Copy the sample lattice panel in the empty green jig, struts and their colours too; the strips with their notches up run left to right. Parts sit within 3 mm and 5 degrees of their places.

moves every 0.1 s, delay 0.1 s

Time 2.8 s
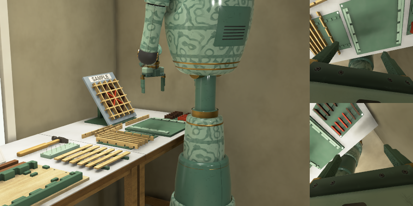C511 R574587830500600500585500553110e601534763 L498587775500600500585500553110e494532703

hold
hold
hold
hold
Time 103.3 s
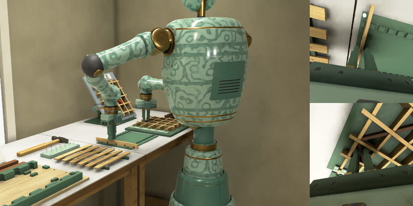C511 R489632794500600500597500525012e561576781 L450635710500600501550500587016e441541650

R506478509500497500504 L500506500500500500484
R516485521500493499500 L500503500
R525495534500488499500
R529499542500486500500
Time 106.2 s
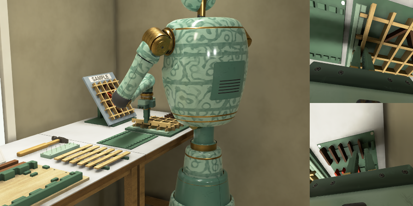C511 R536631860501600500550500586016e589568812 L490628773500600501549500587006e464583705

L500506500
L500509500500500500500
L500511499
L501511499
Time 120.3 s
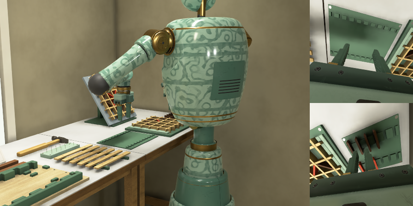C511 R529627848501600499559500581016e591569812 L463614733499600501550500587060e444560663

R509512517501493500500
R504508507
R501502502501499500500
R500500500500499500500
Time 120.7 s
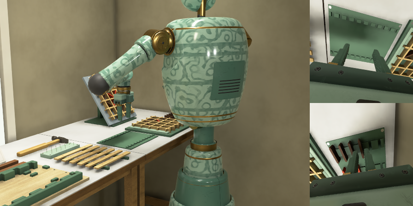C511 R532631854501600500551500586016e591568812 L463614733499600501550500587060e444560663

hold
hold
hold
hold
R500504499
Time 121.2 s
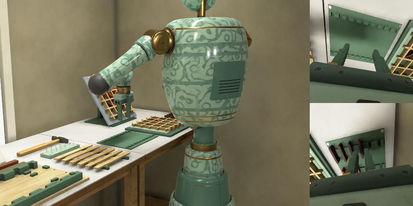C511 R532631854501600499550500586016e591568812 L463614733499600501550500587060e444560663

R500508498
R500511499
R501512500
R500510500
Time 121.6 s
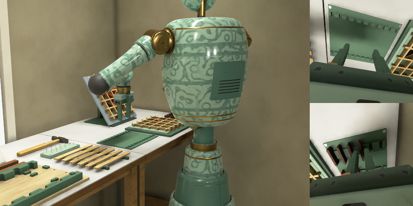C511 R532636854501600499550500586016e589569811 L463614733499600501550500587060e444560663

R500506499500500500484
R500503500
hold
hold
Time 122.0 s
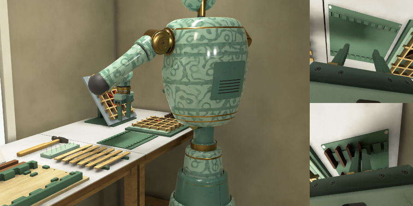C511 R532637854501600499550500586005e589569811 L463614733499600501550500587060e444560663

R501499500
R501493500
R500485499
R499477493500503500500
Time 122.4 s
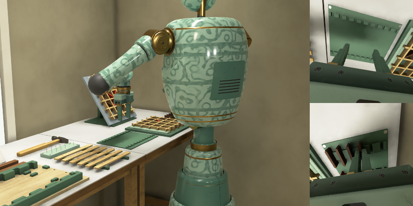C511 R532634854501600500550500586005e590569812 L463614733500600500550500587060e444560663

R498473485500507500500
R496479474500512500500
R494489463499516500500
R493495458499518500500
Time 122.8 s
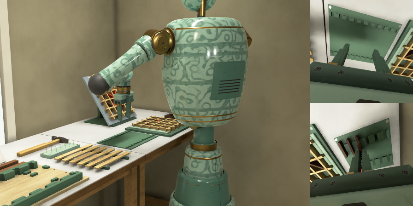C511 R530626844500600500564500577005e595572810 L463614733500600500550500587060e444560663

R493498457499519499500
R492500457499519499500
R492500457499519500500
R493500457500519500500
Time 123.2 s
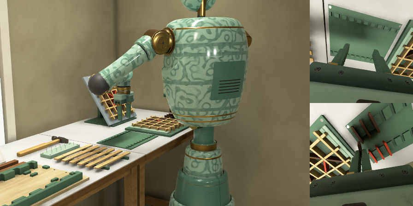C511 R527625825500600500583500556005e596577804 L463614733500600500550500587060e444560663

R493500458500518500500
R493502458499518500500
R493503462499517500500
R495507472500512499500
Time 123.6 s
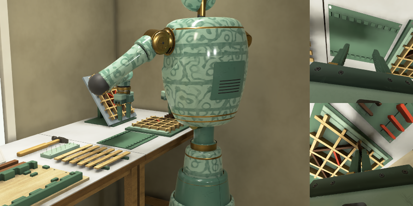C511 R524626808500600500595500532005e595582797 L463614733500600500550500587060e444560663

R497510484500507499500
R500508493
R500502498500501501500
hold
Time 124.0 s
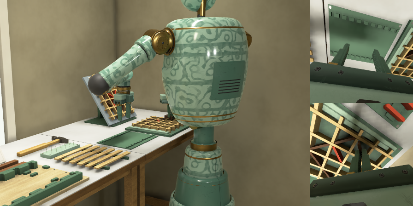C511 R523629803501600500597499525005e594584795 L463614733500600501550500587060e444560663

hold
R501501501
R501503501
R501506500
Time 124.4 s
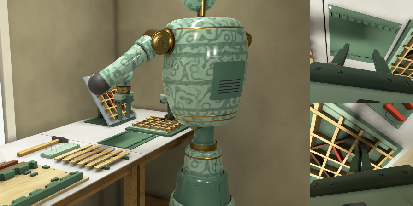C511 R523629804500600500597500525005e595584794 L463614733499600501550500587060e444560663

R500509500
R500511500
R500512500
R500509499
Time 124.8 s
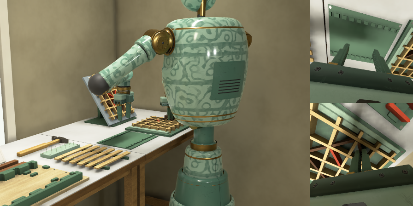C511 R523634804500600500597499525005e595584793 L463614733499600501550500587060e444560663

R500506499
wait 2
R501504500
hold
R501503500500500500500
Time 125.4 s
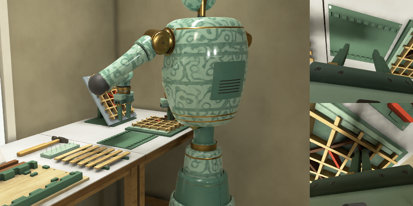C511 R523635804500600500597500525005e595585793 L463614733499600501550500587060e444560663

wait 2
R501503500500500500510
R501501499500500500507
R500494500
R500486501500499500500
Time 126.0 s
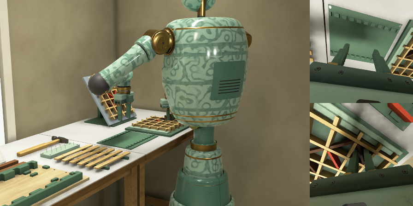C511 R524635803500600500597500525012e595585793 L463614733500600500550500587060e444560663

R503482504500497500500
R508481509500494500504
R514488518500488500500e510496509
R518495525500483500500
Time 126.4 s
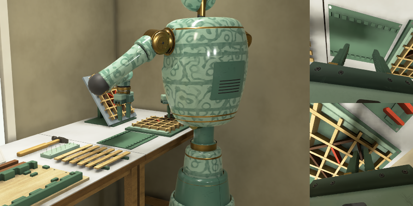C511 R526628806500600500595500532016e598583797 L463614733500600501550500587060e444560663

R520499527500482499500
R521500527500482499500
R521500527500482500500
R521500528500481500500
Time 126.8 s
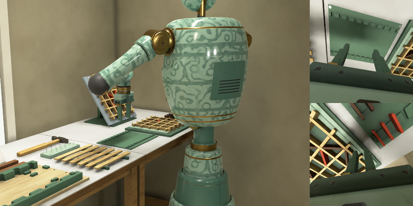C511 R533627817501600500584499554016e603581801 L463614733500600501550500587060e444560663

R520500527500481500500
R520500527500482500500
R520501527500482500500
R518503524500484500500
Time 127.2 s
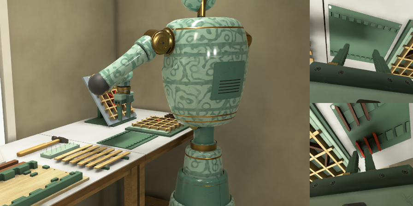C511 R543628830501600500564500577016e612576806 L463614733500600501550500587060e444560663

R514507518501488500500
R509510511501493500500
R504507504500497500500
hold
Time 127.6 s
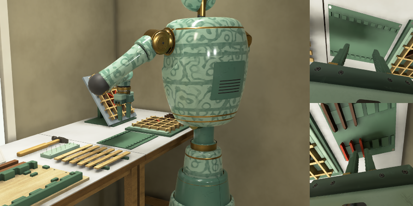C511 R548631837501600500551500586016e614576806 L463614733499600501550500587060e444560663

hold
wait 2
R500504500
R500508500
R500511500500499500500
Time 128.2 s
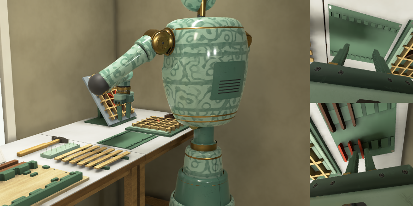C511 R548632837501600500550500586016e614576806 L463614733499600501550500587060e444560663

R501512500
R500510499
R500506499500500500484
R500503500
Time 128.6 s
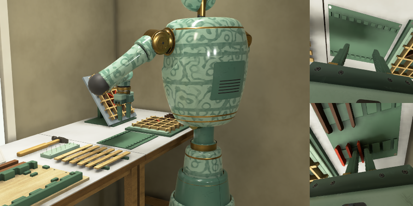C511 R548637837501600500550500587015e613577805 L463614733499600501550500587060e444560663

hold
hold
R500499500
R500494500
R500487499
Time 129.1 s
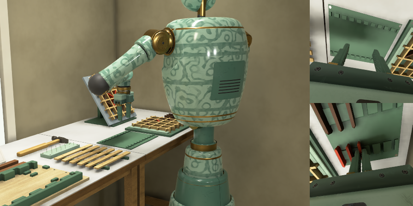C511 R548637837501600500550500587005e613577805 L463614733500600500550500587060e444561663

R497479496500499500500
R492474491500496500500e497498503
R481479481500491500500
R471487470500487500500
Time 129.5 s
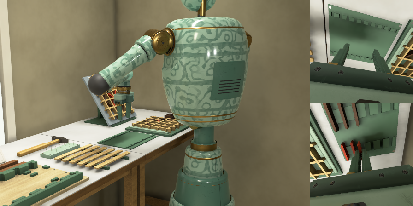C511 R547629835500600500547500588005e613576806 L463614733499600500550500587060e444561663

R466493465500485499500
R465497464500484500500
R465499465500483500500
R466500465499484500500
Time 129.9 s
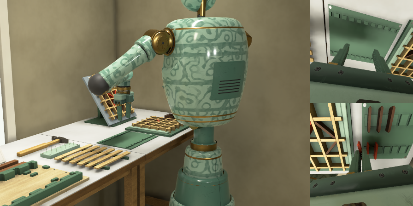C511 R531625819501600501524499597005e600578804 L463614733499600500550500587060e444561663

R466500465499484500500
R465500464500484501500e468504485
R465499464500484501500
R466499464500484500500
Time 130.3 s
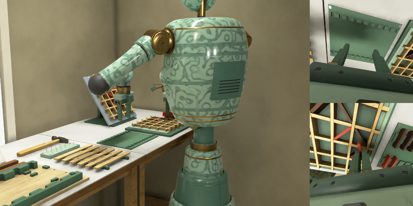C511 R516625804501600500500500600005e586579799 L463614733499600500550500587060e444560663

R467500467500484500500
R470502470500486501500
R478506478500490501500
R488509487500494501500
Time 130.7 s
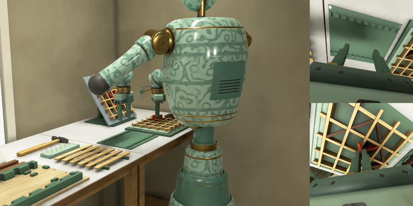C511 R502626790501600500478500598005e573577793 L463614733499600500550500587060e444560663

R495506494
R499502498
hold
hold
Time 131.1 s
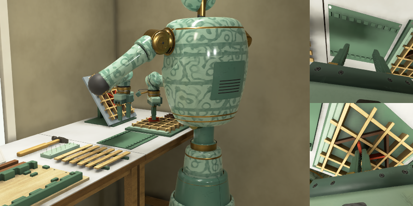C511 R500628788500600500475500597005e573578792 L463614733499600501550500587060e444560663

R501502500
R501504500
R500506500
R500509500
R500511500
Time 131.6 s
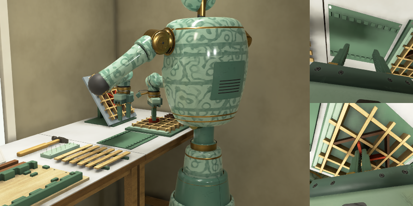C511 R500631788500600500475500597005e573578791 L463614733499600500550500587060e444560663

R500512500
R500509500
R501506500
hold
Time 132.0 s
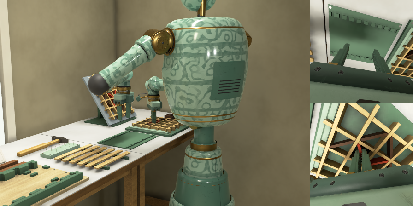C511 R500635788500600500475500597005e573579790 L463614733499600500550500587060e444560663

R501502500
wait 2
R501501500500500500510
R501499500500500500507
R501493500
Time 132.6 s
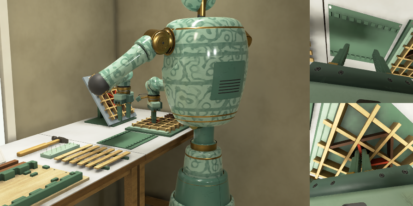C511 R500635788500600500475500597014e573579790 L463614733500600500550500587060e444561663

R501485501500501500500
R503480507500503500500
R507478516500506500504
R515486530500511499500
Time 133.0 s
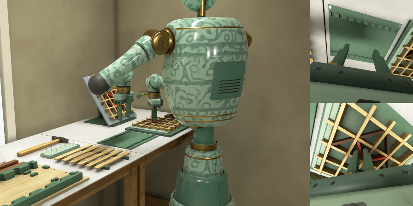C511 R501629790500600501478499597012e574578793 L463614733500600501550500587060e444560663

R521495543500516499500
R524499550500518500500
R525500550500519500500
R524500549500519500500
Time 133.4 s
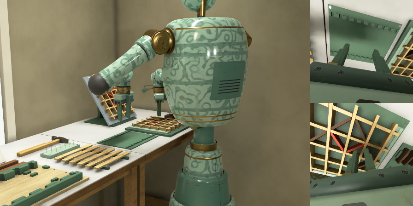C511 R510626809500600500501500600016e583576801 L463614733500600501550500587060e444560663

R524500550500519500500
R524499549500518500500
R524500549500518500500
R523502548501518500500
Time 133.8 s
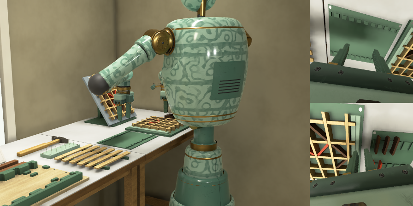C511 R519626828501600499526500597016e588574806 L463614733500600501550500587060e444560663

R521505545501517500500
R516510532501512500500
R510512519501506500500
R504508508501503500500
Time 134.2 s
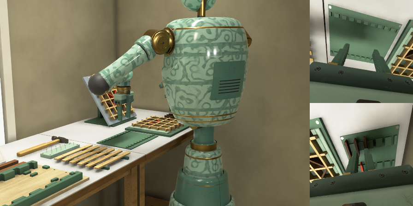C511 R528630847501600499549500587016e591570810 L463614734499600500550500587060e444560663

R501502502
hold
hold
R500504499
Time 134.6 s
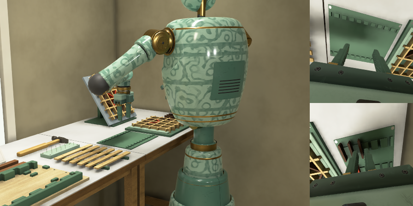C511 R529631848501600500550500586016e591570810 L463614733499600501550500587060e444560663

R500508499
R500511499499499500500
R500512499
R500510500500500500500
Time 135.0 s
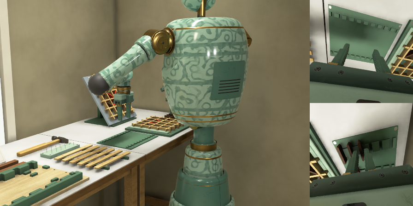C511 R529635848501600499550500587016e589571810 L463614733499600501550500587060e444560663

R500506500500501500484
R500502500
R500501500
hold
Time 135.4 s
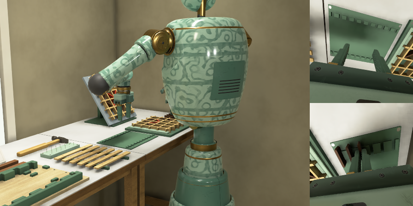C511 R529637848501600499550500586005e589571809 L463614733499600501550500587060e444560663

R500498499
R500493499
R500487499501499500500
R499479495500498500500
R497474488500496500500
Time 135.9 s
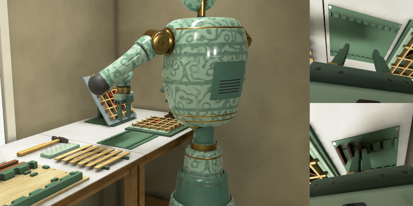C511 R529633848501600500550500587005e590571810 L463614733500600500550500587060e444560663

R492478473500492500500
R487487459499489499500
R486494452499487499500
R485497451499485500500
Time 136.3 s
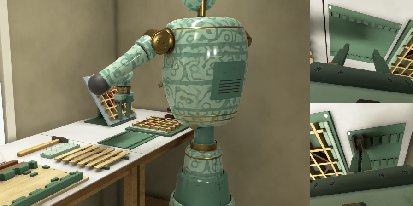C511 R525625835501600500538500592005e592574807 L463614733500600500550500587060e444560663

R485500451499485500500
R485500450500486499500
R485500450500486499500e489511483
R485500452499486500500
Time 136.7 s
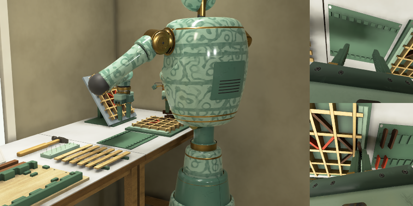C511 R518625814501600501517499599005e589578801 L463614733499600500550500587060e444561663

R485500452499486500500
R485500452500486500500
R485500452500486500500
R485500452499486500500
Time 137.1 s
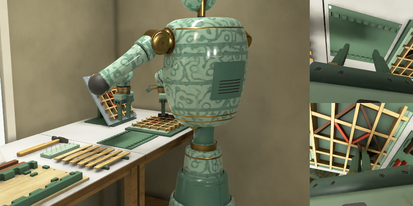C511 R512625793501600501496499600005e582581794 L463614733499600500550500587060e444561663

R486501454499486500500
R487502459500488500500
R491506469500491501500
R495509482500495501500
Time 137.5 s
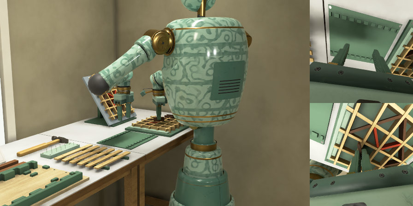C511 R505626774501600501477500597005e576582787 L463614733499600500550500587060e444561663

R498507493
hold
hold
hold
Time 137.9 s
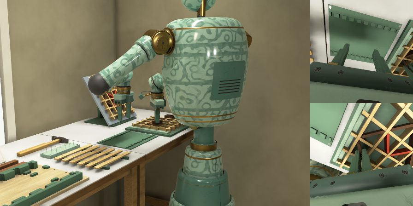C511 R505628771500600501474499597005e575582786 L463614733499600501550500587060e444561663

R501501500
R501504500
R501507500
R500509500
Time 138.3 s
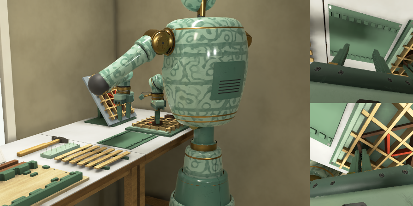C511 R505630771500600501474499597005e576583786 L463614733500600501550500587060e444561663

R500511500
R500511500
R500509500
R500506500
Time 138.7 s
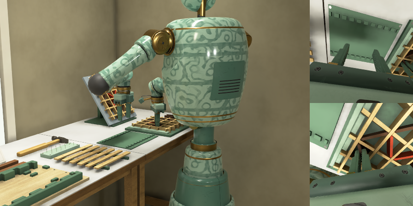C511 R505635771501600501474500597005e576583785 L463614733499600501550500587060e444561663

R501503500
R501501500
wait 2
R501500500500500500510
R501499500500500500507
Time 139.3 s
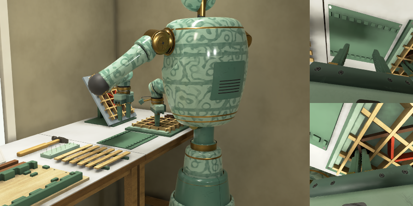C511 R505635771501600501474499597006e576583785 L463614733500600501550500587060e444561663

R500493500
R500486500
R503480504499502500500
R507477511500504500504
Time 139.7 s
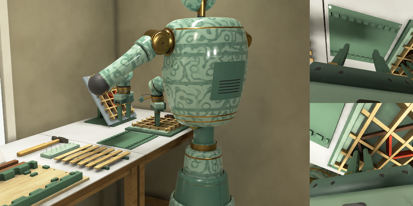C511 R505630772500600500475500597012e576583786 L463614733500600501550500587060e444561663

R516485524500509500500e515501511
R525495537500514499500
R530500543500516499500
R530500543500516500500
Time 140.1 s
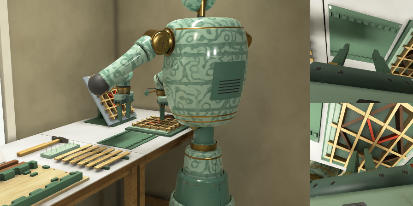C511 R514626786500600500493500600016e586583793 L463614733500600501550500587060e444561663

R530500543500516500500
R529500543500516499500
R529500544500517499500
R529500543500516500500e526495510
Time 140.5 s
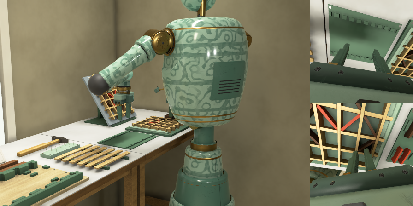C511 R527626805501600500518500598016e599581800 L463614733500600501550500587060e444561663

R529500543500516500500e525495508
R529500543500516500500e523494509
R528502542501516500500
R526506537501514500500
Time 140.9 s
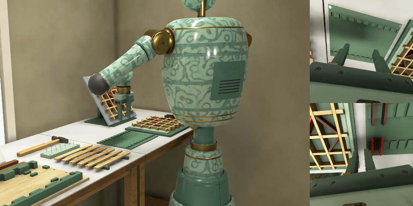C511 R538626821500600499538501592016e607579803 L463614733500600501550500587060e444561663

R519510526500510500500
R511512515500506500500
R504508507
hold
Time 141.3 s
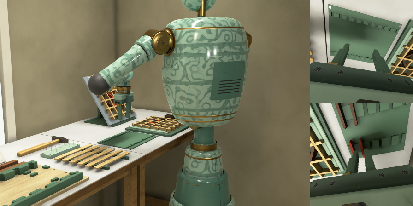C511 R545631831500600499550501587016e612578804 L463614733499600501550500587060e444561663

hold
hold
hold
R500504499
R500508499501500499500
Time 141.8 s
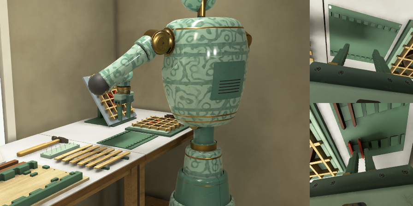C511 R545632831500600499550501587016e612578804 L463614733499600501550500587060e444561663

R500511499
R500512500
R501510500
R500506500500500501484
